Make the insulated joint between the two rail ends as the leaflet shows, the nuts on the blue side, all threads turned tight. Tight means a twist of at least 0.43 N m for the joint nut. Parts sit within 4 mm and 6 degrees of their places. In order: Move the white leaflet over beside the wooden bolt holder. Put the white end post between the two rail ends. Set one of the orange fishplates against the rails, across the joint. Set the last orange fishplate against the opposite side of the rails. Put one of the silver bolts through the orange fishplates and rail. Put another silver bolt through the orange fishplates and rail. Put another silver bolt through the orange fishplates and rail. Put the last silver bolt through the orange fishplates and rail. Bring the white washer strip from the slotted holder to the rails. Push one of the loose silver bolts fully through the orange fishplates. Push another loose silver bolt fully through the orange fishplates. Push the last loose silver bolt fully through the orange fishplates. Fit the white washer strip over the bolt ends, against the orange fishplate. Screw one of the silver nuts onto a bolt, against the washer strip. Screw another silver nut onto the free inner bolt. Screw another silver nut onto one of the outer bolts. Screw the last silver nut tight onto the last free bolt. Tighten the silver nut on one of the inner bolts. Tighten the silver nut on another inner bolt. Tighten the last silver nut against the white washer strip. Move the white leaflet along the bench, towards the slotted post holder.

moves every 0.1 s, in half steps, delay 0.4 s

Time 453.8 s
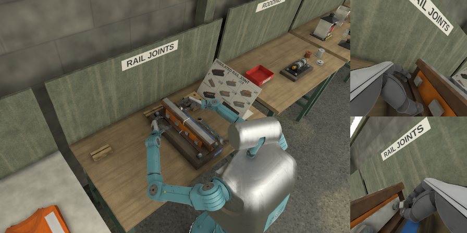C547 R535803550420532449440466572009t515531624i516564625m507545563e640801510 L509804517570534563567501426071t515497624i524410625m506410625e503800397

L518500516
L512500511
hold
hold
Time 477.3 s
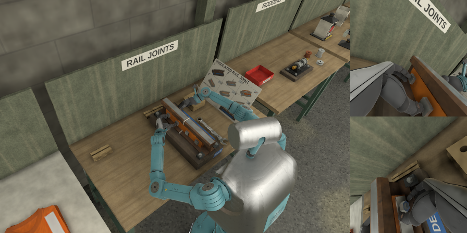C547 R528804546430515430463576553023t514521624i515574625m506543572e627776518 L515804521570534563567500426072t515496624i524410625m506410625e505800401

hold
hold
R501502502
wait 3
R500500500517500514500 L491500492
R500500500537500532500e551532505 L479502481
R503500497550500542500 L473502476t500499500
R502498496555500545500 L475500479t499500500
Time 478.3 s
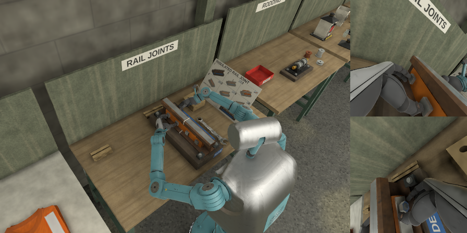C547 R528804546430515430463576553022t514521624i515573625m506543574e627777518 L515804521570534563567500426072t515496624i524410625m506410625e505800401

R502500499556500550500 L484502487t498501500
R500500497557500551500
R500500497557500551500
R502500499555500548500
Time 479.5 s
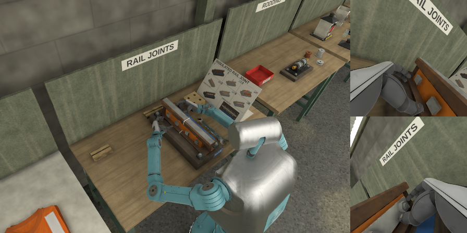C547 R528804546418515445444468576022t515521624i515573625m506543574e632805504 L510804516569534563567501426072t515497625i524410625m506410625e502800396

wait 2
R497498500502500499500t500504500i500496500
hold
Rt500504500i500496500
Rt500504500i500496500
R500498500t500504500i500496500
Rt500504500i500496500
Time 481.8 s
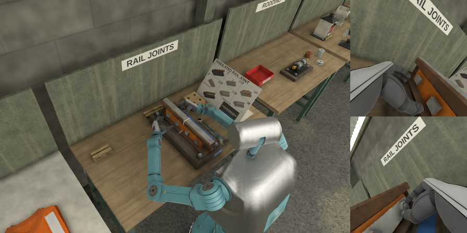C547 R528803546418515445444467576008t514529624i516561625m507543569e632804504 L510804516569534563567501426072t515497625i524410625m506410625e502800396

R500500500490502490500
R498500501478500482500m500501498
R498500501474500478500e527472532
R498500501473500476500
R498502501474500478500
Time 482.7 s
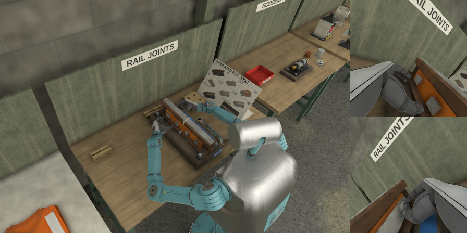C547 R528803546420517443441490580009t510529624i517561625m507544564e638800510 L510804516569534564567501426072t515497625i524410625m506410625e502800396

R501504502490500490500
R503504500494498492500t518536485
R503504500495498494500
R503504500495498494500t520536484i504471485
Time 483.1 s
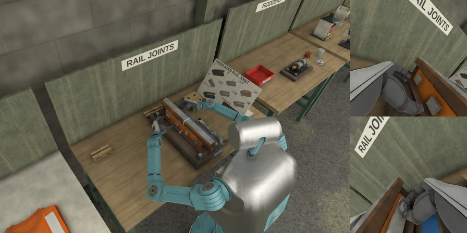C547 R528803546422518440441511580008t507529623i518559625m507545563e639794514 L510804516569534564567501426072t515497625i524410625m506410625e502800396

R503504500494498492500
R503504500492498494500
R503504500493500495500t521537484
R503504500495500494500
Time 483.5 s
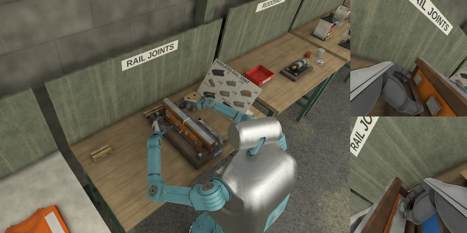C547 R528803546422519440442518580008t506529623i518559624m507545563e640792515 L510804516569534564567500426072t515497625i524410625m506410625e502800396

R503504500495498494500t522537483
R503504500493498495500
Rt523537483i504472486
R503504500496498495500t524537483
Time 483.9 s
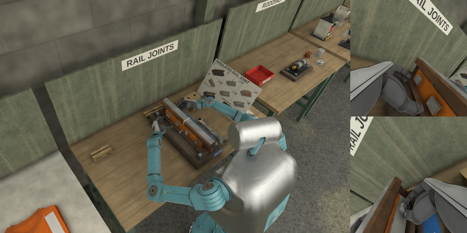C547 R528803546423519439443522579008t506529623i518559624m507545563e639791516 L510804516569534564567501426072t515497625i524410625m506410625e502800396

hold
hold
R500500500500500500500t524538482
hold
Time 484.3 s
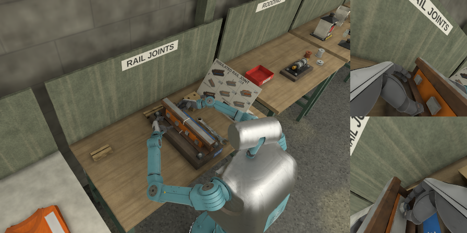C547 R528803546423518439443525579009t506529623i518559624m507545563e639790516 L510804516569534564567501426072t515497625i524410625m506410625e502800396

hold
hold
Rt516534486i503475488
Rt510514497i501489496
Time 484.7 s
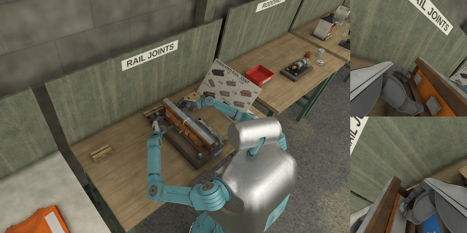C547 R528803546423519439443524579009t507528624i517559624m507545563e639790516 L510804516569534564567501426072t515497625i524410625m506410625e502800396

Rt500499500i500501500
hold
Rt501498500i499502500
Rt502498500i500502500
Rt502496500i500504500m500500501
Rt506492500i499511500m500499505
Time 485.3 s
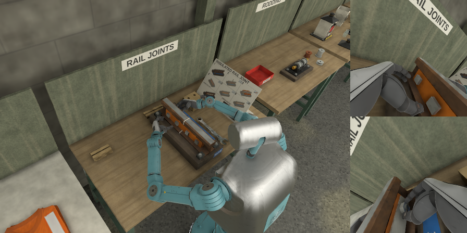C547 R528803546423519439443524579011t506527624i518560625m507545563e639790516 L510804516569534563567501426072t515497625i524410625m506410625e502800396

Rt507495500i498512500m500499506
Rt506498501i498507501m500500506
Rt505501501m500500506
Rm500499505
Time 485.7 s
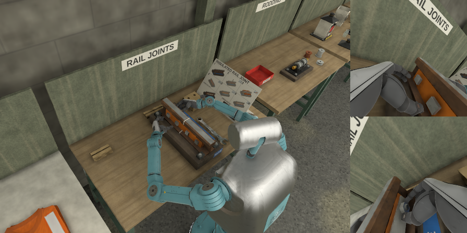C547 R528803546424519438443525578016t507523624i518564625m507545563e639790516 L510804516569534563567501426072t515497625i524410625m506410625e502800396

Rt505502501i500499500m500499504
Rt505502500
hold
Rt505503500
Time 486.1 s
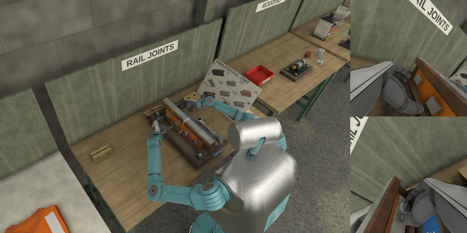C547 R528803546424519438443525578024t513520624i516573626m507544571e639790516 L510804516569534563567501426072t515497625i524410625m506410625e502800396

R499500498509500508500
R499502496521498519500t503501500
R499504493534498529500
R498504494542500535500t500499500
R497504497538500534500t498498500
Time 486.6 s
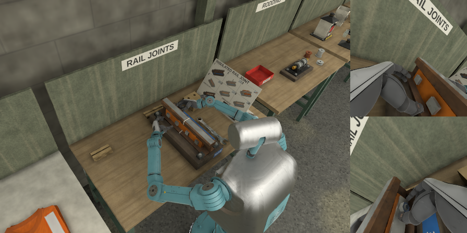C547 R528803546424519438443525578022t516521625i516573626m507544574e639790516 L510804516569534563567501426072t515497625i524410625m506410625e502800396

R497506497530500527500t497498500
R500504497518502516500t497498500
Rt497498500
R499500498
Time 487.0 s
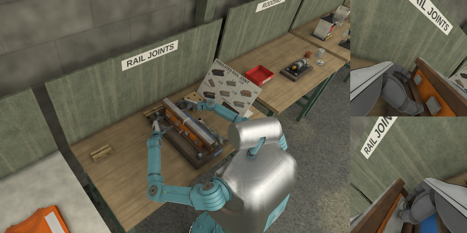C547 R528803546421518442440496580020t519523624i516573626m507544574e638798511 L510804516569534563567501426072t515497625i524410625m506410625e502800396

Rt498498500
Rt499500500i500498500
Rt499504500i499494500
Rt500504500
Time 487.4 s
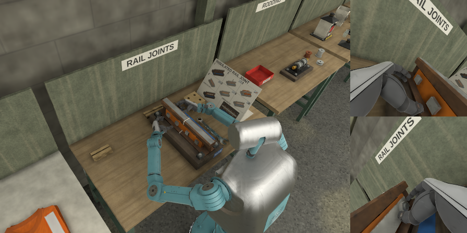C547 R528803546418516445442477578021t516522624i516573626m507544574e635803506 L510804516569534563567501426072t515497625i524410625m506410625e502800396

R497502500500498500500t500504500i500494500
Rt500504500i500493500
Rt500504500i500493500
Ri500493500
Ri501495499
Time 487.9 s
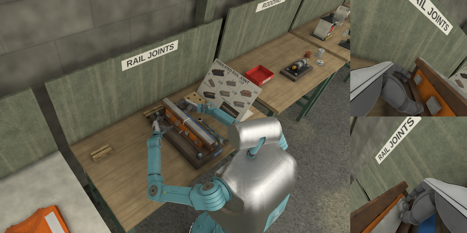C547 R528804546418516444442477578017t515524624i515569626m507544574e635803506 L510804516569534563567501426072t515497625i524410625m506410625e502800396

R499500498t502516496i503483494m500500498
Rt504529489i506471486m500500497
Rt505535485i507466482
Rt504533486i506468483m500500497
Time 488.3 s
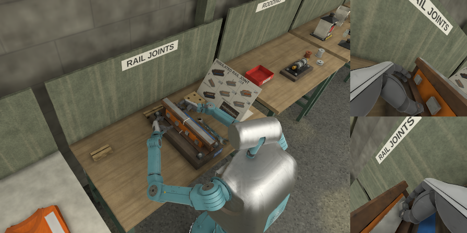C547 R528804546419516444441477578012t514526624i515563626m507544574e634803506 L510804516569534563567501426072t515497625i524410625m506410625e502800396

Rt505533486i507467483m500500497
Rt505533486m500500497
Rt504526491i505473488m500500497
Rt503519494i504480492m500500497
Rt503521493i504478491m500500497
Rt503516496i503483494m500500497
Ri502482494m500500497
Rt503518495i503481493m500501498
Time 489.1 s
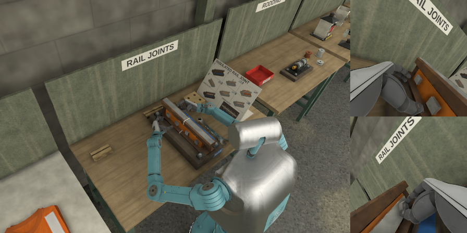C547 R528804546419516444442477578009t514528624i515560626m507544568e634803506 L510804516569534563567501426072t515497625i524410625m506410625e502800396

Rt503522493i503477491
Rt504527491i505473488
R499500498491500492500t504531488i506469485
R498500501480500482500t505534486i507466483
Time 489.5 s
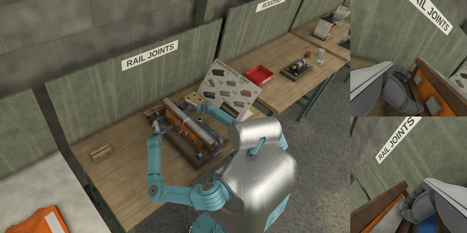C547 R528804546419516444442477578010t515528624i516561626m507544564e634803506 L510804516569534563567501426072t515497625i524410625m506410625e502800396

R498500501474500478500t506535485i507465482
R500500500474502478500
R500500500478502479500t509536485
R500502500479500481500e511468522
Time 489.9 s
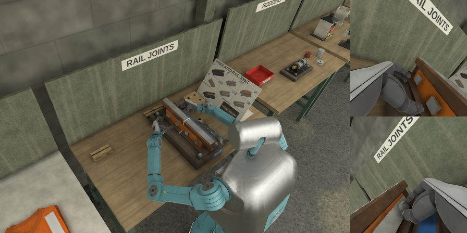C547 R528804546419516443441483579009t513528624i516561626m507545563e635802507 L510804516569534563567501426072t515497625i524410625m506410625e502800396

R500502500482498484500
R500502500485498489500t514536484
R502502499491500492500
hold
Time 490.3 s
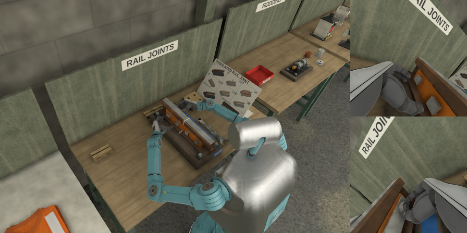C547 R528803546421518441441506580009t509528624i517560626m507545563e638797512 L510804516569534564567501426072t515497625i524410625m506410625e502800396

Rt516536484i505467482
hold
Rt518536484
R502502499490498490500
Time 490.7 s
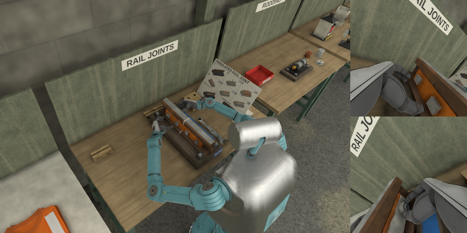C547 R528803546422518439442517580009t507528624i517559626m507545563e639793515 L510804516569534563567500426072t515497625i524410625m506410625e502800396

R500502500478498479500
R500502500480498482500
R502502499490498490500t521537484i505468483
hold
Rt523537483
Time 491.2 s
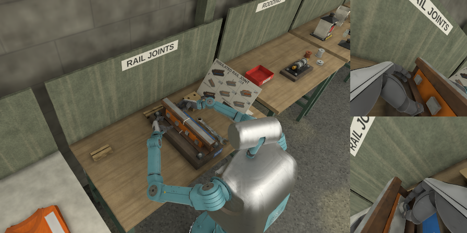C547 R528803546423518439442522579009t507528624i518559625m507545563e639792515 L510804516569534563567500426072t515497625i524410625m506410625e502800396

R500500500500500500500
Rt524538483i505469484
hold
Rt525538482i505470484
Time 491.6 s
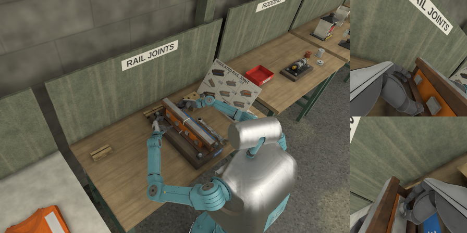C547 R527803546424518437444530577009t506528624i517559625m507545563e638789517 L510804516569534564567501426072t515497625i524410625m506410625e502800396

Rt523538484i505470485
Rt513519496i501485495
Rt499500500i499500500
Rt500499500i500501500
Rt501499500i500502500
Rt502498500i500502500
Rt502497500i500502500
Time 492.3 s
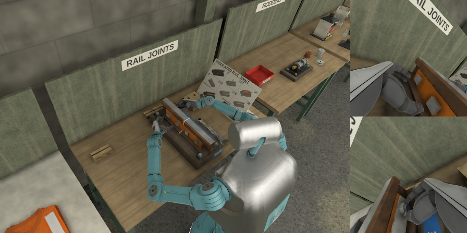C547 R527803546424518438444529577009t506527624i517559625m507545563e638789516 L510804516569534563567501426072t515497625i524410625m506410625e502800396

Rt506493500i499509499m500499504
Rt507495500i498512499m499500506
Rt507497500m499500506
R500498500t506500500i499504500m499500506
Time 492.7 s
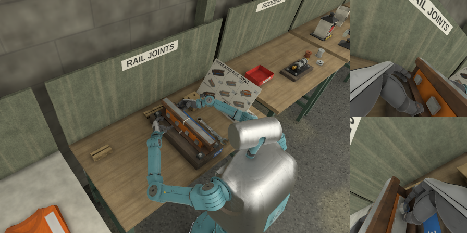C547 R528803546424518437444530577013t505525624i517562626m507545563e638789517 L510804516569534563567501426072t515497625i524410625m506410625e502800396

Rt505501501m500499505
Rt504502501m500500502
Rt504502501m500500502
Rm500500502
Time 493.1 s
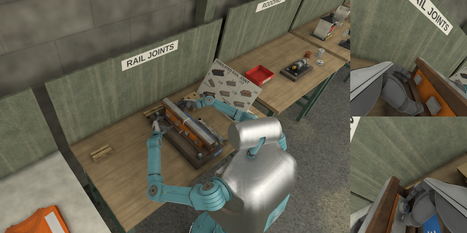C547 R528803546424518437444530577024t511520624i515573625m506544568e638789517 L510804516569534563567501426072t515497625i524410625m506410625e502800396

Rm500500502
R509496508499500498500 L490496482500496500500
R529492523 L476490455502488499500
R551484528503508503500t499500500 L463484430502482499500
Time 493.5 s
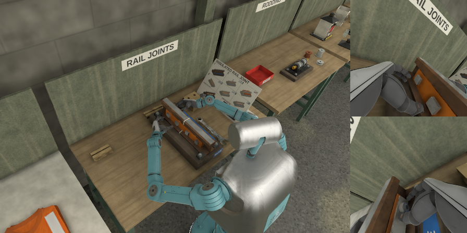C547 R528803546424518437444530577022t515521625i515573625m506544573e638789517 L510804516569534563567501426072t515497625i524410625m506410625e502800396

R564476518506520511500 L455480413502478499500
R563482495516524523500t498499499 L451478406503478497500
R558498470532520533500 L450478401503478497500
R547516459541506531500t499499500 L450478401503476497500
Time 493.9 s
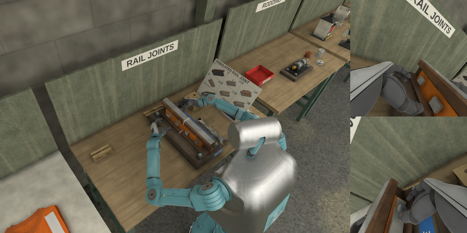C547 R532802549424518438444531577022t518522625i515573625m506544574e640788517 L507803510566533568572501430072t515497625i524410625m506410625e501800392

R537522457542492525500 L451478403503476497500
R523520455534484519500 L450478404502476499500
R510516456526482512500 L448478403502476499500
R498508460518484506500 L448478403503476497500
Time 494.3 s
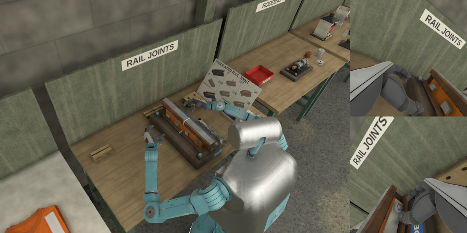C547 R544800547413513452453508588022t516521624i515573625m506544574e659794515 L495798490554531578582501443072t515497625i524410625m506410625e500803372

R489504465510490502500 L450480404504476499500
R483502470506494501500 L450480404504476499500
R478502474 L451480406503474497500e530476426
R477500478 L457482419503478497500e530482442
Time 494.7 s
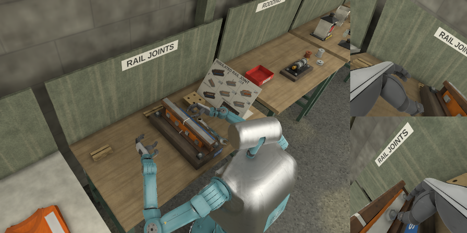C547 R548803538417515446444482581023t515521625i515573625m506544574e661807504 L484793470539529587591500459072t515497625i524410625m506410625e502801352

R476500481 L465486438502482499500e527492460
R483500486 L477492462502488499500
R492500494 L490498485
hold
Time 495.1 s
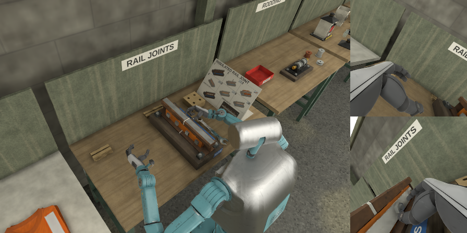C547 R545804532419517444441479578023t515521625i515573625m506544574e659809502 L473789451523527594597500476072t515497625i524410625m506410625e508796335

hold
R499500498497500500500
R497500500484500487500
R496498501471500477500e523438553
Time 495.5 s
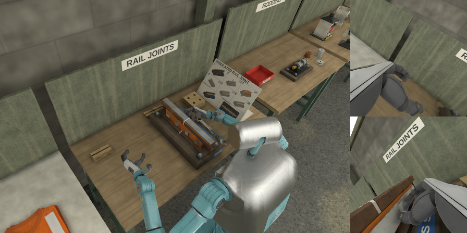C547 R542804529419517444441479578023t515521625i515573625m506544574e657809502 L469787444517526595598500483072t515497625i524410625m506410625e511795329

R497498500468502474500t501501499 L499500498
R498500501471502477500
R498500501482500484500t502501500
hold
R500500500
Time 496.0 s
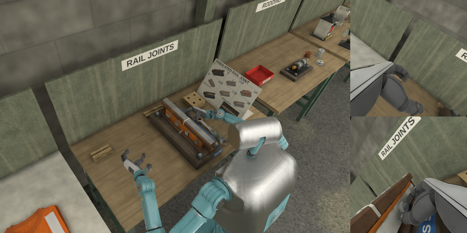C547 R542804530421517442440492579023t514521624i515573625m506544574e660803508 L469787444517526595598500483072t515497625i524410625m506410625e511796329

Rt502500500
Rt501502500i500498500
R500500500500502500500t501504500i500496500
Rt500504500
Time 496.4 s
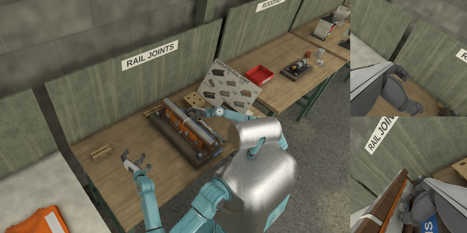C547 R542804530423518439440510579022t515522624i515573625m506544574e661795513 L469787444517526595598500483072t515497625i524410625m506410625e511796329

Rt500504500i500496500
Rt500503500i500496500
Rt500503500i500496500
Rt500499500i500496500
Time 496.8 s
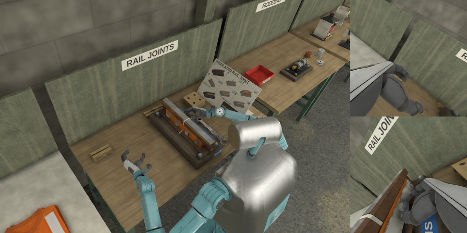C547 R542804530422518440441510580020t515523624i515572625m506544574e661795514 L469787444517526595598500483072t515497625i524410625m506410625e511796329

Rt500498500i500496500
Ri500496500
Ri500496500
Ri500496500
